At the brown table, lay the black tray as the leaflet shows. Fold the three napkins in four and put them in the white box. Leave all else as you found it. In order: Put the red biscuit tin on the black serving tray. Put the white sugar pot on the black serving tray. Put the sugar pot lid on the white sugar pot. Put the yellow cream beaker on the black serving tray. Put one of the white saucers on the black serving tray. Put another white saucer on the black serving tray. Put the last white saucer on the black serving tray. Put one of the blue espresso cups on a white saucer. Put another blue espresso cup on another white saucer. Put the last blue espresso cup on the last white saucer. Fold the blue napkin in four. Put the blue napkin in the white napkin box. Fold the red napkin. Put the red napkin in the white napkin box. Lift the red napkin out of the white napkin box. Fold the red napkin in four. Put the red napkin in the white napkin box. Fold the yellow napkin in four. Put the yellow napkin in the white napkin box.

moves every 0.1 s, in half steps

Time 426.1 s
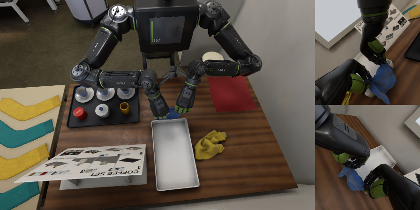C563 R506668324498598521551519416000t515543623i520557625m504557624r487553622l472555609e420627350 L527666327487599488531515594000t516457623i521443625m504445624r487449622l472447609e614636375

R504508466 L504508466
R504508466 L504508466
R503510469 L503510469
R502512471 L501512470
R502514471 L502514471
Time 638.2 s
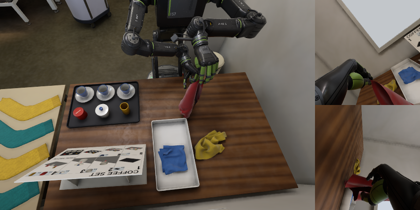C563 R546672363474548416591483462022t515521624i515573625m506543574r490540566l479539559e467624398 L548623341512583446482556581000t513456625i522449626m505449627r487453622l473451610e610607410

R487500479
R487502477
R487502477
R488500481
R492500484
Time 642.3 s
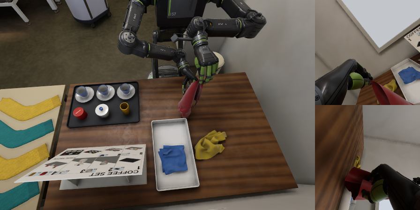C563 R543673355474548416591483462011t515528624i516565625m506543574r490540566l478539559e463624399 L548623341512583446482556581000t513456625i522449626m505449627r487453622l473451610e610607410

Rt500500501i500499500m500500499r500500499l501500500
Rt500501500i500498500m500500501r500500501
Rt499497501i499504501l500500501
hold
hold
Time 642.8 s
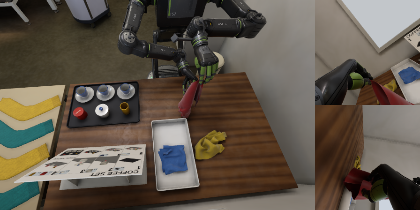C563 R543673355475548416591482463008t515530624i515564625m506543574r490540566l479539559e463624399 L548623341512583446482556581000t513456625i522449626m505449627r487453622l473451610e610607410

Rt500499500
Rt500505500i500496500
hold
Ri500496500
Rt500504500i500496500
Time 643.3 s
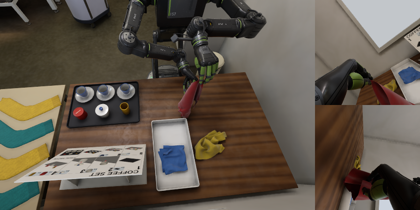C563 R543673355475548416591482462002t515535624i516560625m506543574r490540566l479539559e463624399 L548623341512583446482556581000t513456625i522449626m505449627r487453622l473451610e610607410

Rt500504500i501496500
Rt500504500i501495500
Rt500504500i501495500
Rt500504500i500495500
Rt500504500i500495500
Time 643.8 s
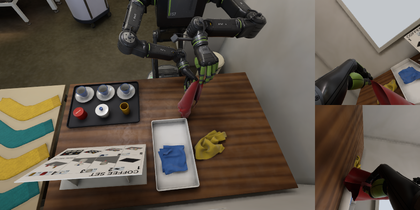C563 R543673355475548416591482462000t515539625i516554626m506543574r490540566l479539559e463624399 L548623341512583446482556581000t513456625i522449626m505449627r487453622l473451610e610607410

Rt500506500i501494499
Rt500507499i501493498
Rt500506499i500497499
Rt501510497i502490497m500500499r500500499
Rt502516494i503484494m500500497r500500497l500500498
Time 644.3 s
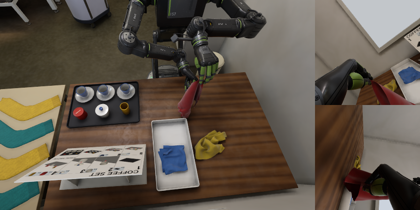C563 R543673355475548416591482462000t515541626i517552626m506543574r490540565l479539559e463624399 L548623341512583446482556581000t513456625i522449626m505449627r487453622l473451610e610607410

Rt502520491i504480491l501500497
Rm500500497r500500497
Rm500500497r500500497l501501497
Rm500500497r500500497
Rm500500497r500500497l500500498
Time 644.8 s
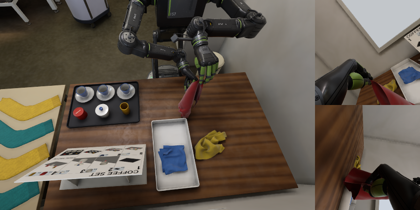C563 R543673355475548416591482463000t515541625i517551625m506543569r490540561l479540555e463624399 L548623341512583446482556581000t513456625i522449626m505449627r487453622l473451610e610607410

Rm500500497r500500497l500500498
Rm500500497l500500498
Rm500500497r500501498l500501498
Rm500500497
Rm500501498r500501499l500501499
